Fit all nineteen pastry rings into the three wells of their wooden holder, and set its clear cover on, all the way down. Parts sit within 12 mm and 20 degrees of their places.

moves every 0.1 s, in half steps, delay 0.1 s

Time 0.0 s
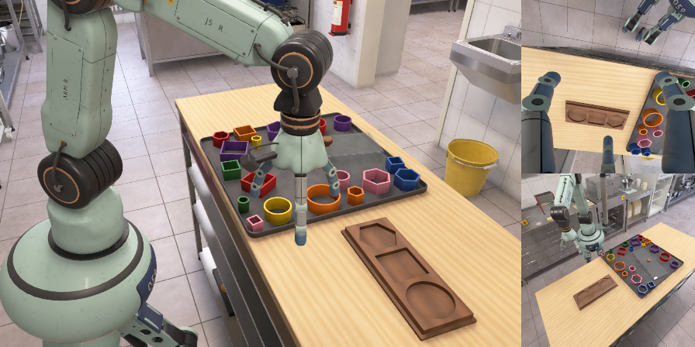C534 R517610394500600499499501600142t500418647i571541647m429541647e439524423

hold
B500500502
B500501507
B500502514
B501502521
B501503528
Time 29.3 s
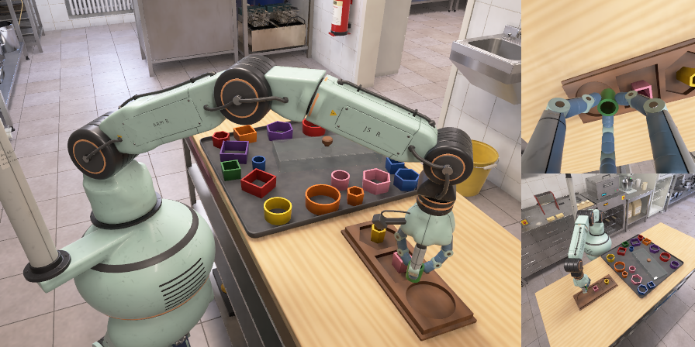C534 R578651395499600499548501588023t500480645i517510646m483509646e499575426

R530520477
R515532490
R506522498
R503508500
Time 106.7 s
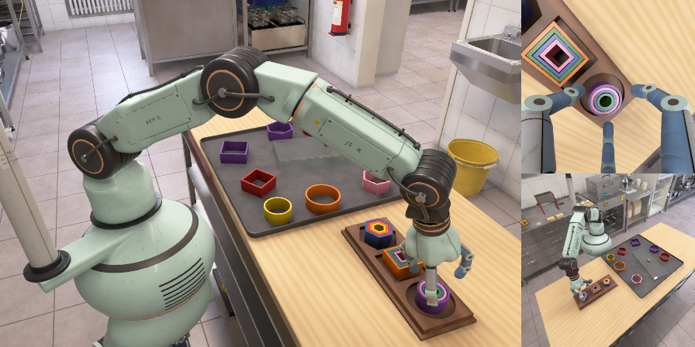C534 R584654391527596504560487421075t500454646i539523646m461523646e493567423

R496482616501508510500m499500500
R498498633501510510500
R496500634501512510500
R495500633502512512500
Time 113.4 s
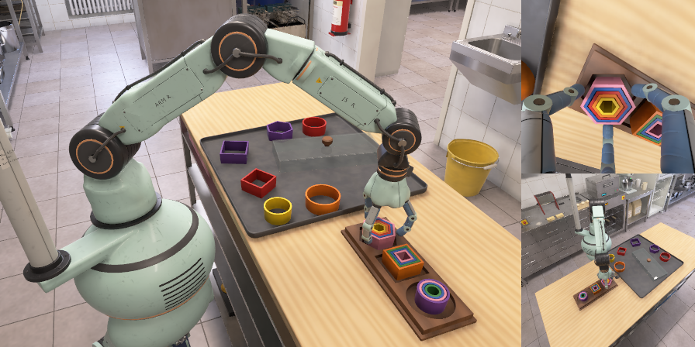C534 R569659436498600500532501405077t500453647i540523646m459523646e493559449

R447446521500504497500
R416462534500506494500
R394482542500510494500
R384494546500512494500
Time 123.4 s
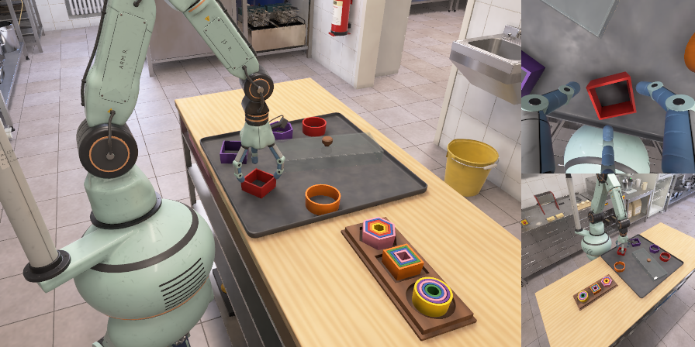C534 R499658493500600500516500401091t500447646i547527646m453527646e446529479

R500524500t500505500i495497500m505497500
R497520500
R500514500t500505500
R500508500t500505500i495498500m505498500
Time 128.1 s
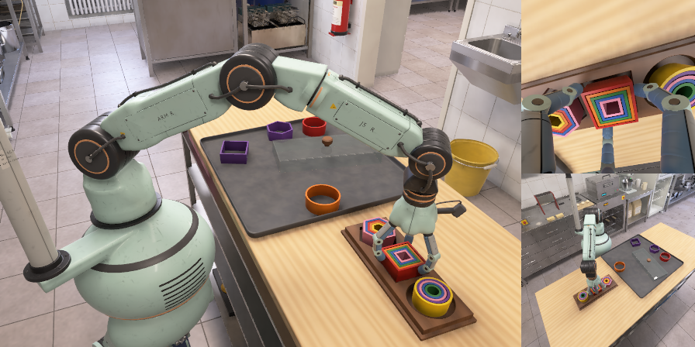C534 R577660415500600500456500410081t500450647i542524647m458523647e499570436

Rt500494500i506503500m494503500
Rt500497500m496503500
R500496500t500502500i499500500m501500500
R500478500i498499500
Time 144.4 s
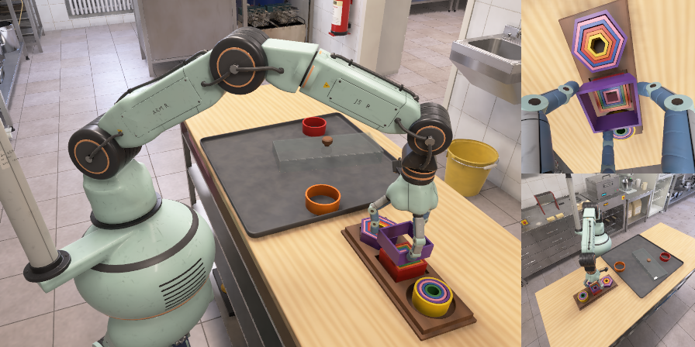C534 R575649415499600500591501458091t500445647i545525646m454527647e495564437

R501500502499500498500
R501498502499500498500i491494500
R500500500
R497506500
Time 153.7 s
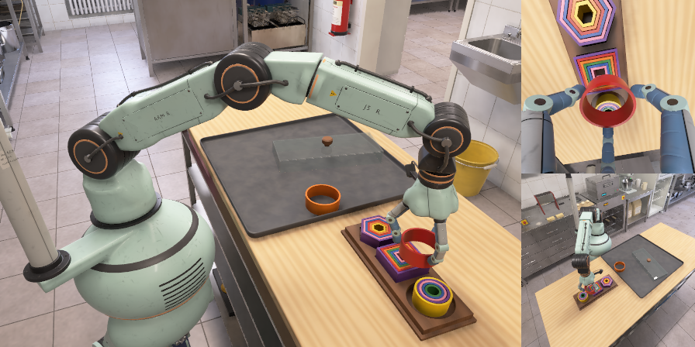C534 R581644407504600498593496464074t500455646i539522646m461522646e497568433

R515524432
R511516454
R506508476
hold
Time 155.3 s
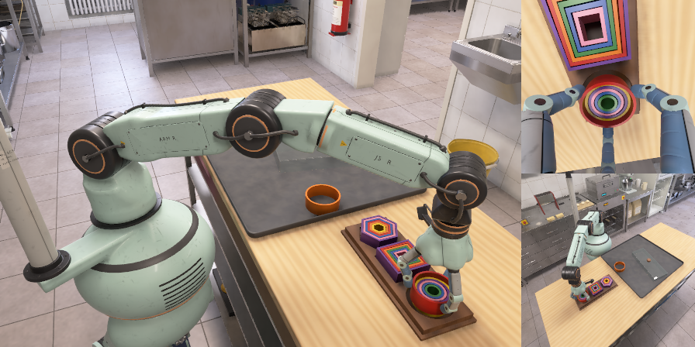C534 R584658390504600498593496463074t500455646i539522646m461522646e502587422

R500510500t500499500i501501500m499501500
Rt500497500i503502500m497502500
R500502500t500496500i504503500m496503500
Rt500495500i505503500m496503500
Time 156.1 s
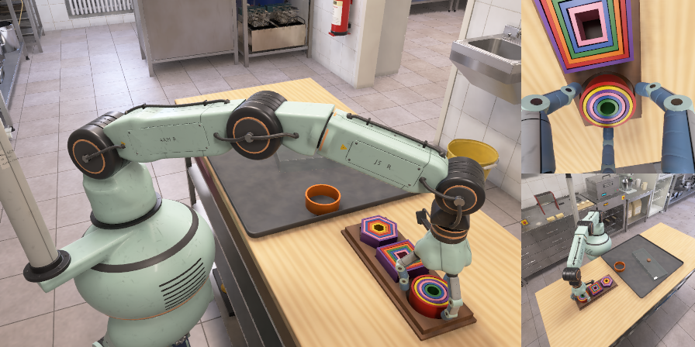C534 R584660390504600498593496464087t500449647i544526647m456526646e502588422

R488444523
R475440548500498500500t500496500i504502500
R458458580500496500500
R443484606500496500500
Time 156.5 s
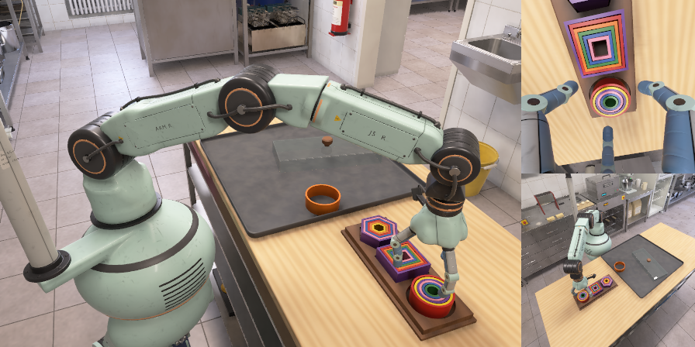C534 R581649397504600498593495464097t500443647i549528647m451528647e499576426

R438496616500496500500
R438498616501494502500
R438500616501494502500
R438500616500494503500
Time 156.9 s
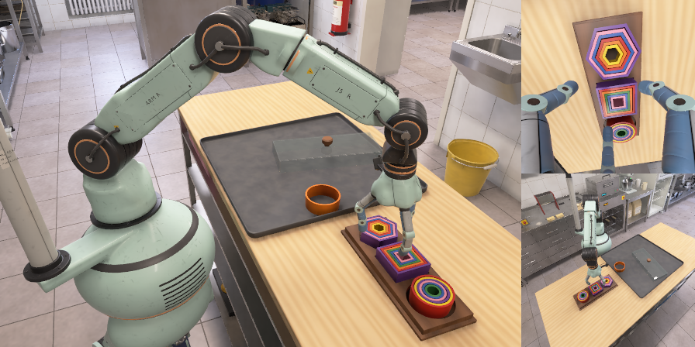C534 R568648422505600498595495468097t500443647i549528647m451528647e489554441

R438500616500494503500
R438500616500494500500
R440498614500494500500
R441500613501494502500
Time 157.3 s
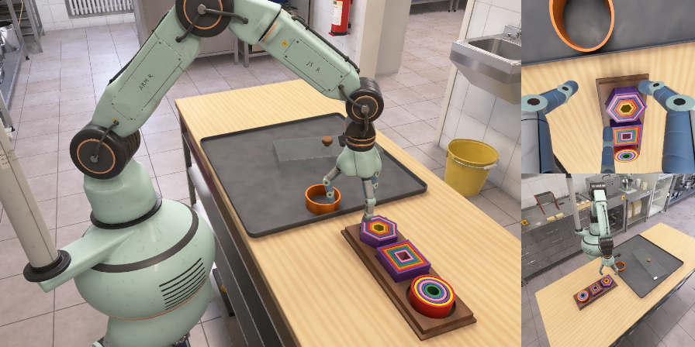C534 R554648448505600497596494473097t500443647i549528647m451528647e479543456

R448512599
R456524582501498502500
R471532556501498502500
R485534531
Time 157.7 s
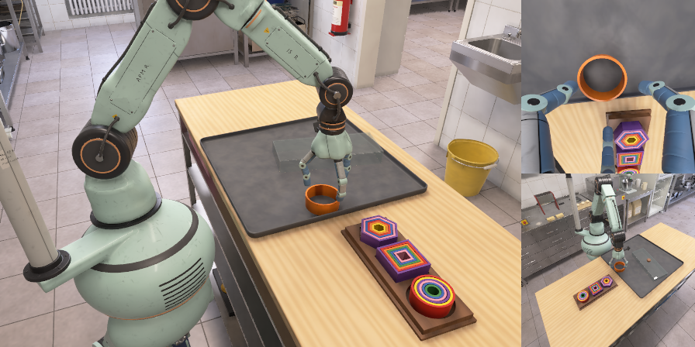C534 R544652468505600497597494475097t500443647i549528647m451528647e471539467

R493522514
hold
hold
hold
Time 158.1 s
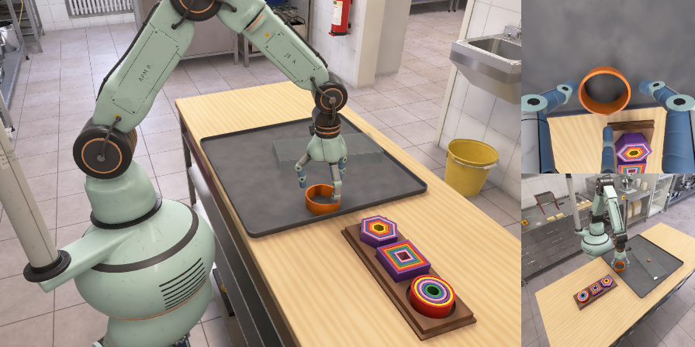C534 R542656471505600498597495475097t500443647i549528647m451528647e472540469

R496508501
R492518499
R494528500
R497532500t500506500i496498500m505498500
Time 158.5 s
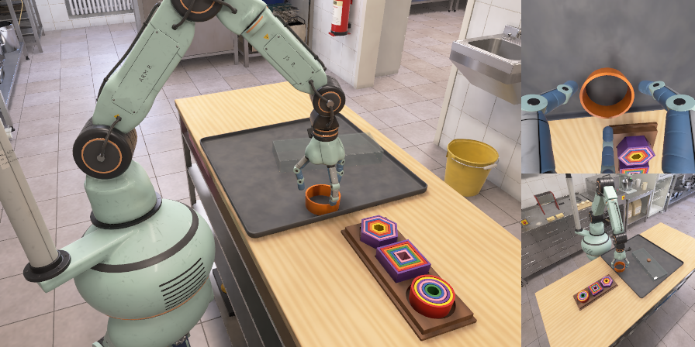C534 R541658471505600498597495475097t500443647i549528647m451528647e472540469

R500528500
R500520500i496498500m505498500
Rt500504500i496498500m504497500
Ri496497500
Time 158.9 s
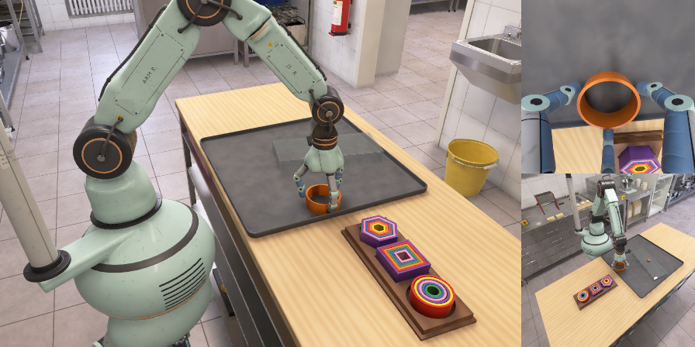C534 R541663471504600498597495475088t500449647i546527647m455526646e475542470

Rt500501500i498498500m503498500
R500502500t500507499i491495499m510495499
R500498500t500512499i484491498m516491498
R500482500t500514498i482490497m518490497
R500460500
R502434499
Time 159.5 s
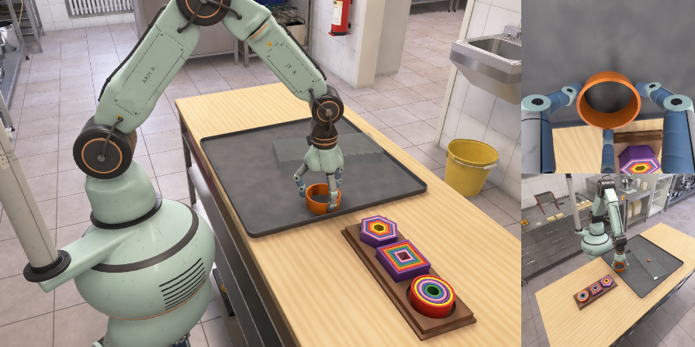C534 R541662471505600498597495475084t500451647i544525647m457525646e474542470

R506420492500498500500
R525438458
R544468418
R557492397
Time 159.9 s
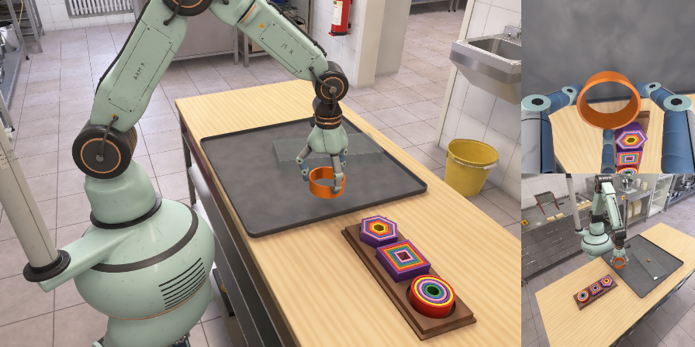C534 R543647467505600498597495476084t500451646i544525647m457525646e469537467

R561498390
R559500390
R557502391
R558502393
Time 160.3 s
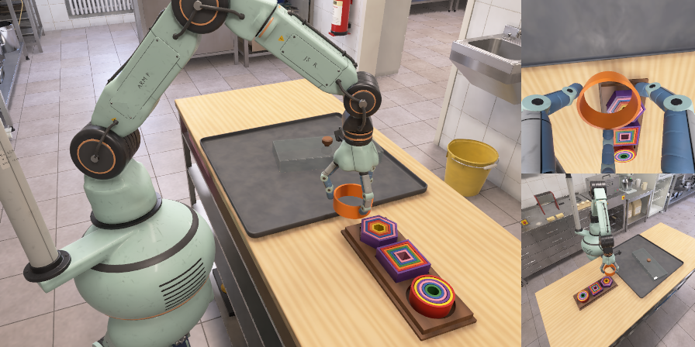C534 R556646444504600499597496476084t500451646i544525647m457525646e478543455

R558502393
R559502390
R559502390500500500500
R558502393
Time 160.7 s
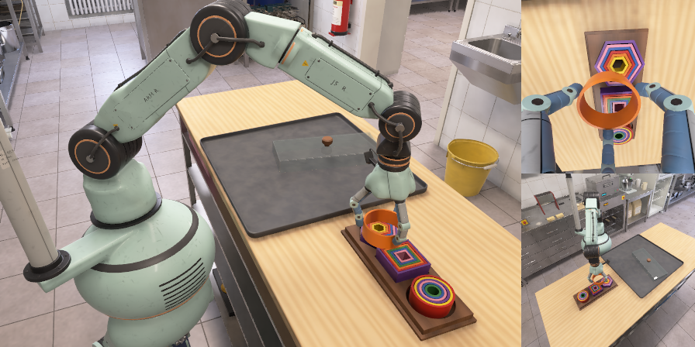C534 R568646420504600498597496476084t500451646i544525647m457525646e488553441

R557502397
R552502406
R543504421
R528514447
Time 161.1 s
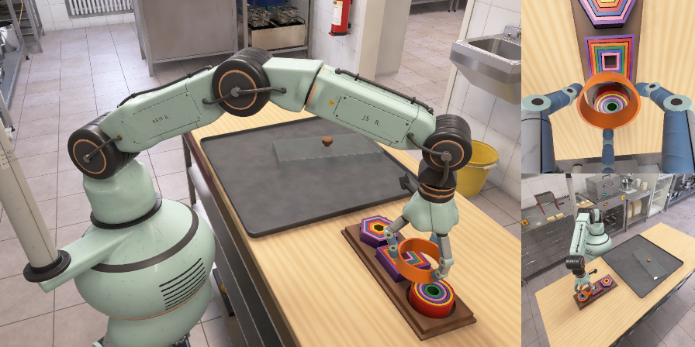C534 R580646397503600499597497476084t500451646i544525646m457525646e498572427

R515522474
R506516492
hold
hold
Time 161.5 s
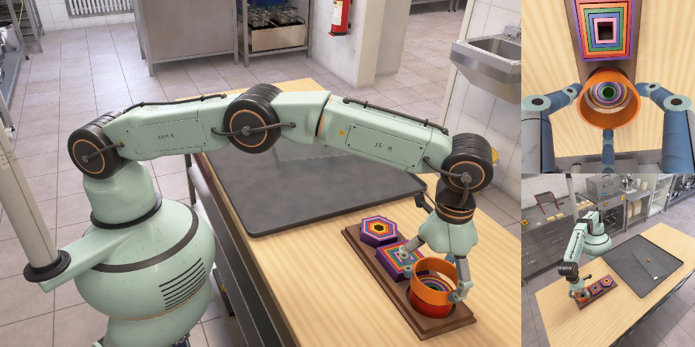C534 R584650390504600499597496476084t500451646i544525646m457525646e501584422

hold
R501506502
R501512502497500500500
R501518502
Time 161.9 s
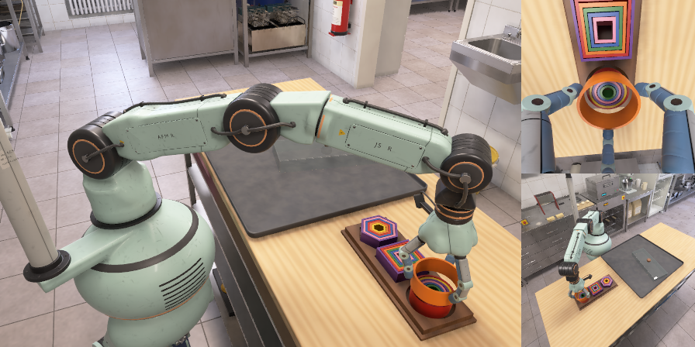C534 R584650390504600498597496476084t500451646i544525646m457525646e501584422

R500522500
R500526497
R500528497
R500528500
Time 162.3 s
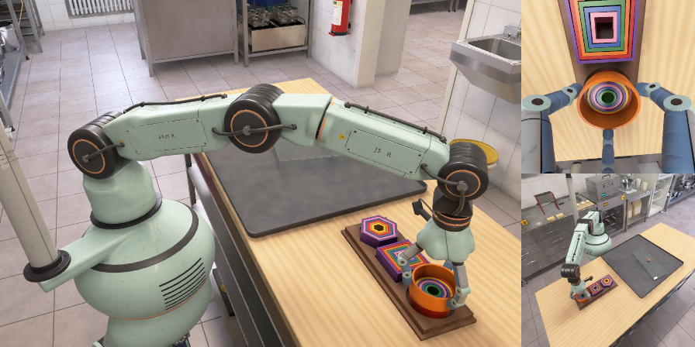C534 R584654390504600497597496476084t500451646i544525646m457525646e501585423

R500526500t500509499i487493499m513493499
R500518500t500503500i496497500m505498500
R500510500t500499500i501501500m499501500
R500504500t500497500i503501500m497501500
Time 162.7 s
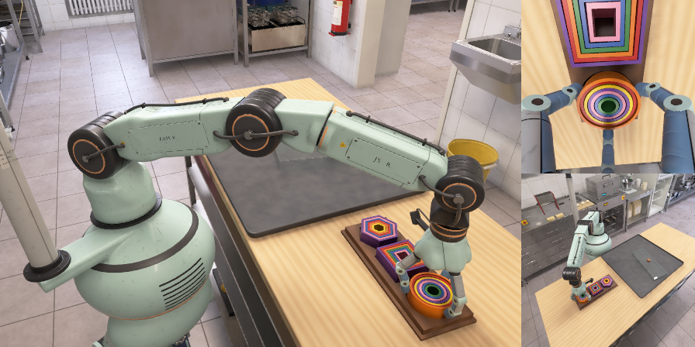C534 R584660390504600497597496476084t500451646i544526647m457525647e502586423

R500502500t500495500i504502500m496502500
Rt500492500i506503500m494503500
Rt500495500i503502500m496502500
hold
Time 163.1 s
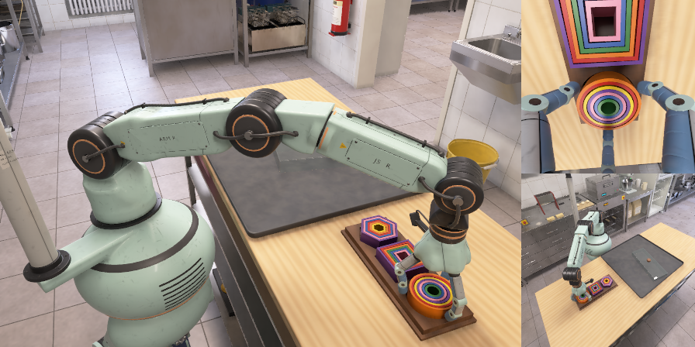C534 R584661390504600497597496476092t500446647i548527647m453527647e502587423

R500496500
R500480500
R500458503t500507500i495497500m505497500
R498432510t500513500i490494500m510494500
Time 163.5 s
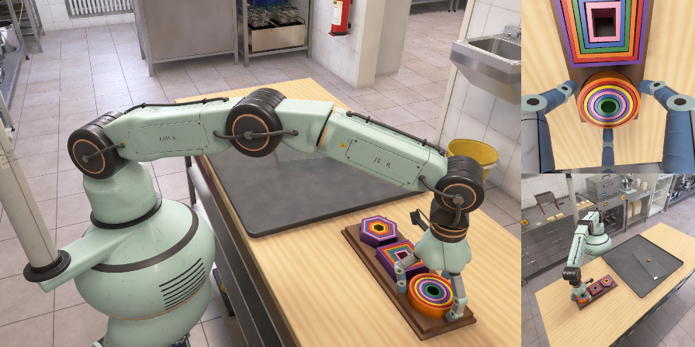C534 R584660390504600497597496476099t500443647i550529647m450528647e502586423

R495420525501502502500t500512500i490494500m510494500
R485442565t500510500i490494500m510494500
R473474604501502502500t500511500i490494500m511494500
R469490624t500511500i489494500m511494500
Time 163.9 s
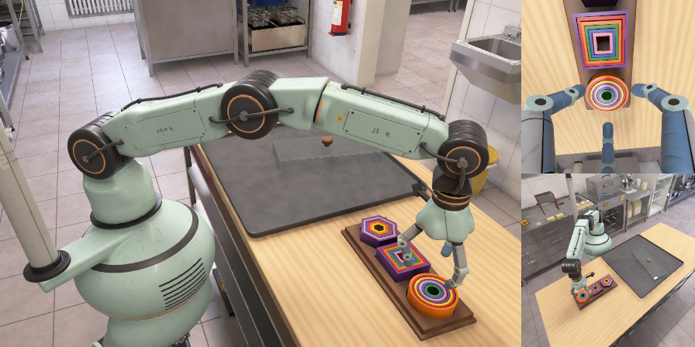C534 R583646397504600498597496475074t500456647i540523647m461522647e499576427

R468496627501504502500t500511500i489494500m510494500
R469500624t500504499i495497499m505497499
R469500624501504502500t500503500i496498500m504498500
R469498624501504502500t500504499i495497499m505497499
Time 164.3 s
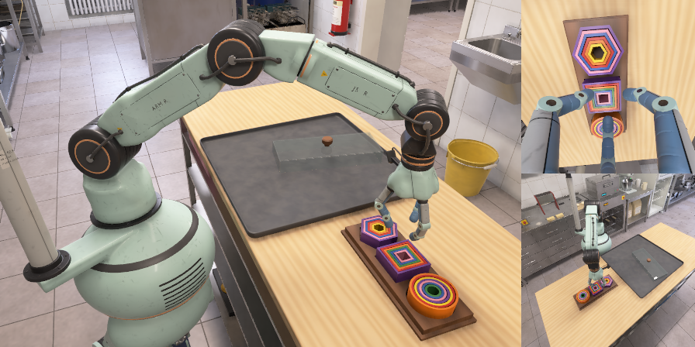C534 R576645424503600498596496473048t500469646i528516647m472516647e493559443

R468498627t500509497i489494496m511494496
R468500627503504503500t500502499i497498499m503498499
R470500625t500497501i503502501m497502501
R470500622503504503500
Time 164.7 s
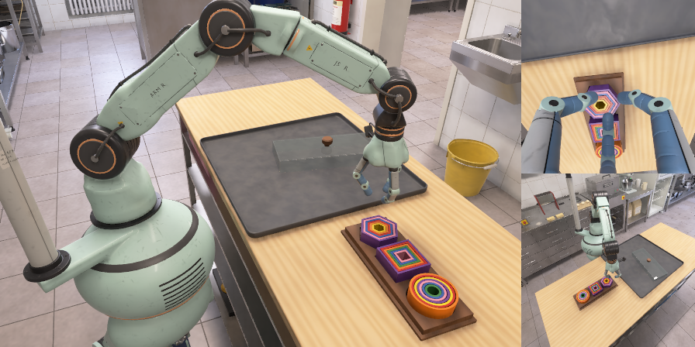C534 R569644452503600498595497470032t500475644i520512644m480511644e487552458

R469498624501504502500
R467500625501504502500m498501501
R469500624
R470500622501504502500
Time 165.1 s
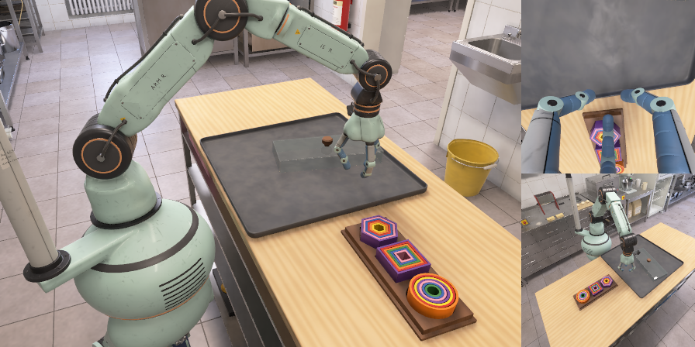C534 R563644479502600499595498468043t500470646i525515646m475515646e482549471

R471500624
R470500622503502503500
R469502621503502503500
R473504610503502500500
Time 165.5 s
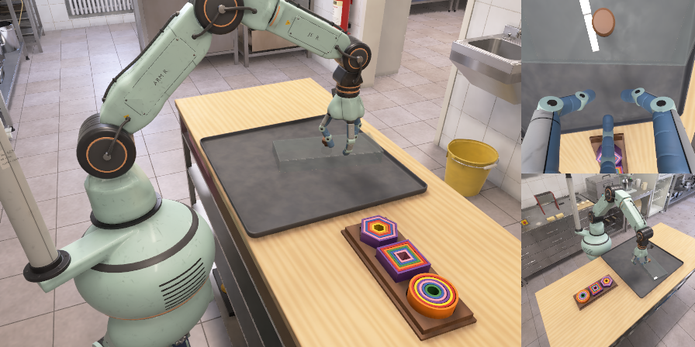C534 R556644506500600499594499466044t500470646i526515646m474515647e479550484

R475508594
R482514568
R491520545501502502500
R496514520
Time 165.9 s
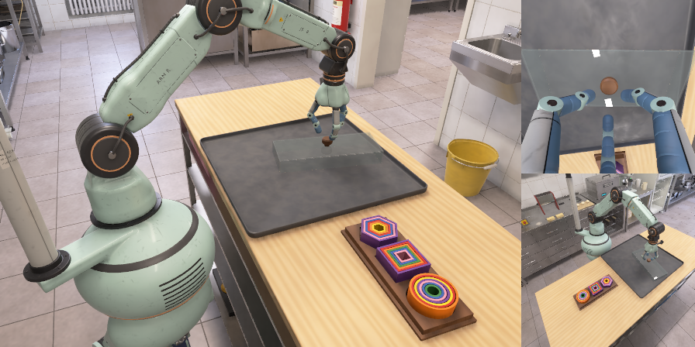C534 R551646527500600500594499465044t500470646i526515646m474515647e477554493

R500504506
hold
hold
R504506499
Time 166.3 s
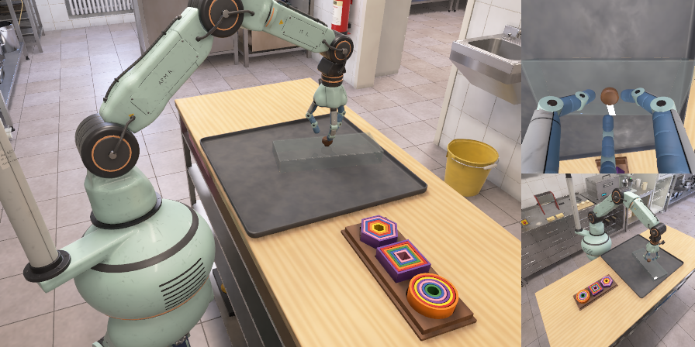C534 R550648530500600500593500464044t500470646i526515646m474515647e478555495

R507514499500498500500
R504524499
R500528500t500505500i496497500m506497500
R500524500t500511500i490494500m510494500
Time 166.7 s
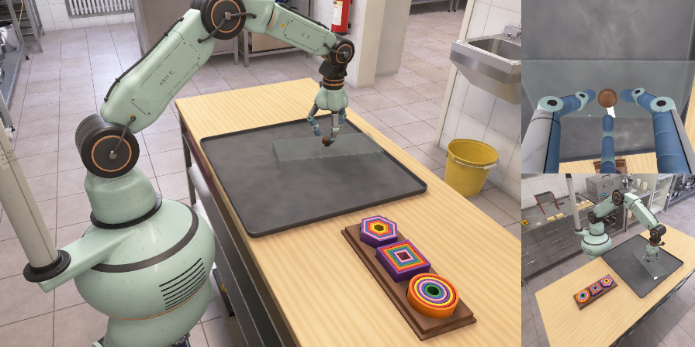C534 R551651529500600500593500464044t500470646i526515646m474515647e479557495

R500516500t500502500i498499500m503498499
R500508500t500510497i487493495m513492494
Rt500518491i478487487m523487486
Ri478487487m523487486
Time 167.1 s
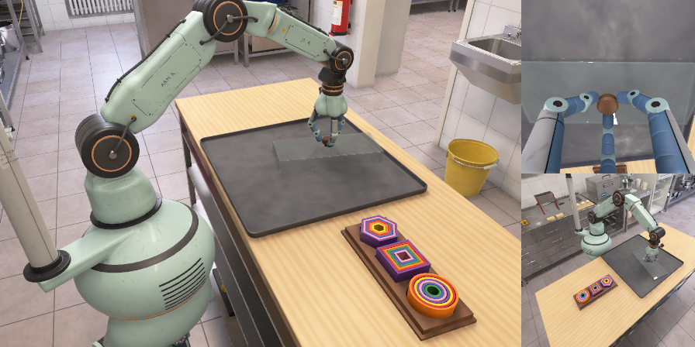C534 R551654529500600500594500465031t500476646i520512646m480512646e480558496

Rt500516492i481489489m521488488
Rt500515493
hold
R500496500
R500482500
R500464500
R500444497502504499500t500518491i478488487m523486486
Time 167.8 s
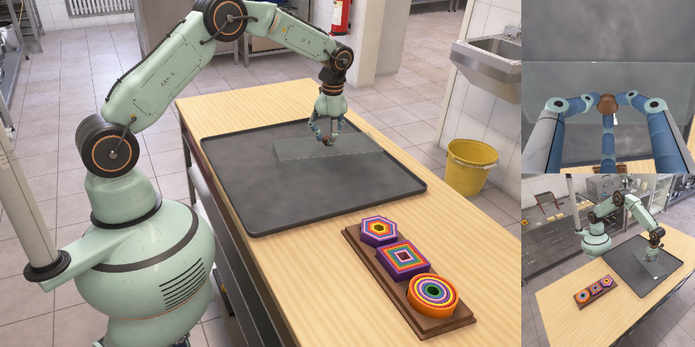C534 R551654530500600500594500465026t500478645i518510645m482511645e479558496

R504430489500510500500t500516492i480489488m521487487
R509432464500516500500t500519491i477487486m524485485
R514442436500522500500t500521489i474486483m527484482
R518464414500526500500t500522488i473485482m528483481
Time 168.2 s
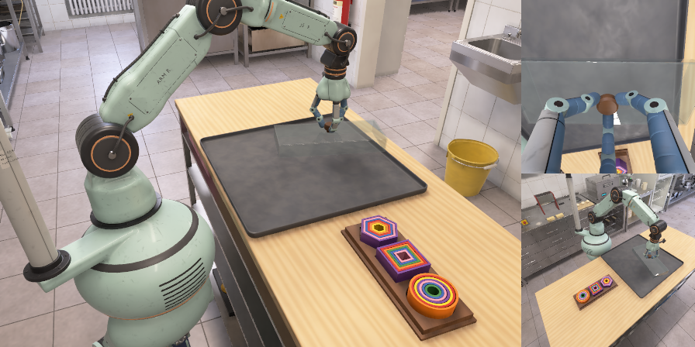C534 R552640526500600500591500458025t500479645i517510645m482511645e477553492

R521486404498528501500
R523496404498532501500
R521498404500534500500
R521498401500536500500
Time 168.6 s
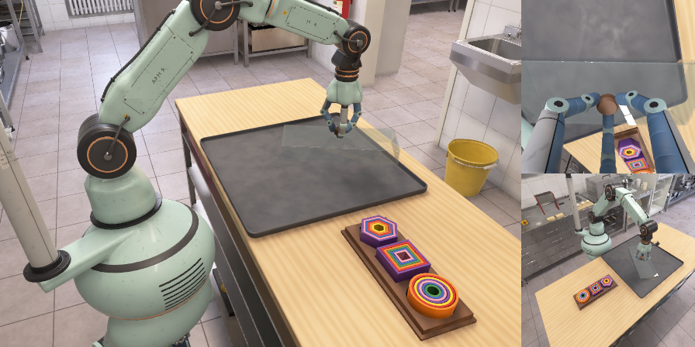C534 R556636506500600500580500440025t500479645i517510645m482510645e477548482

R521498401500536500500
R524500401497538500500
R522500402497538500500
R521498404500538500500
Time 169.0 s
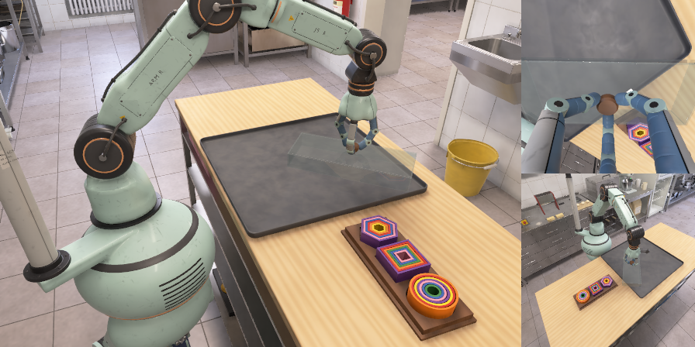C534 R561636484500600501560500420025t500479645i517510645m482510645e480547472

R522498402500538500500
R522498402499538498500
R521498404499538498500
R521498404498538501500
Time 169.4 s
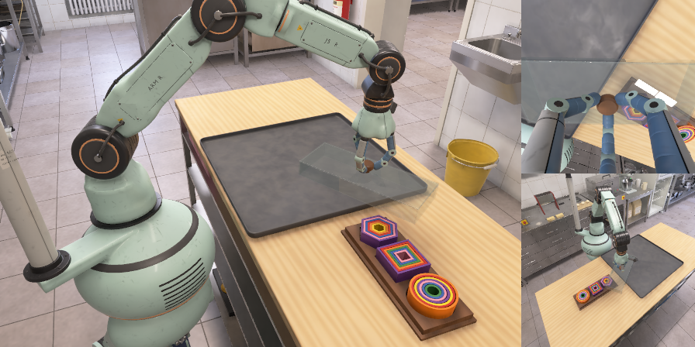C534 R566636463500600501534500406025t500479645i517510645m482510645e483548462

R521498401498536501500
R522500402500532500500
R522500402500532500500
R521504404499530498500
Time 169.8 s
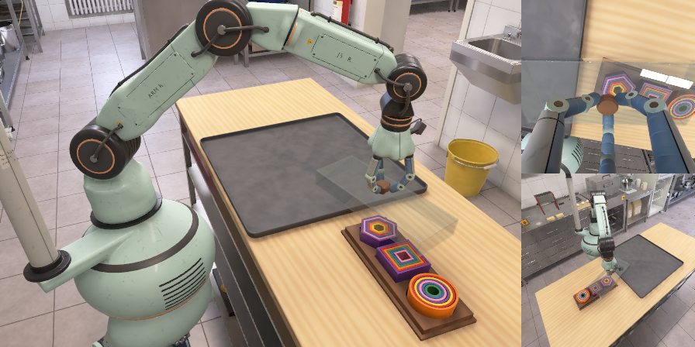C534 R570636441500600501507501400025t500479645i517510645m482510645e487552451

R520508407499526498500
R518510419500520500500
R514510430500516500500
R512510446499510498500
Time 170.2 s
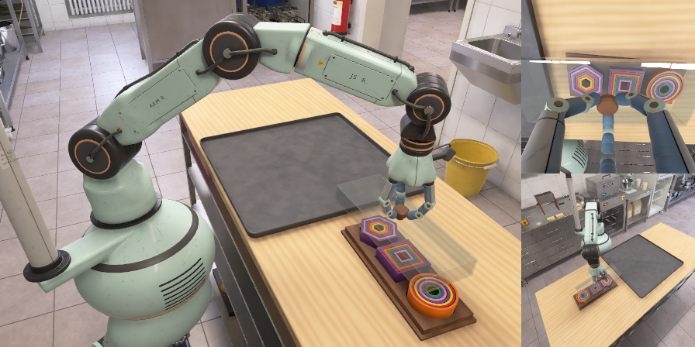C534 R575638421500600501487501401025t500479645i517510645m482510645e492559441

R507506462497508500500
R504502483
R502500496
hold
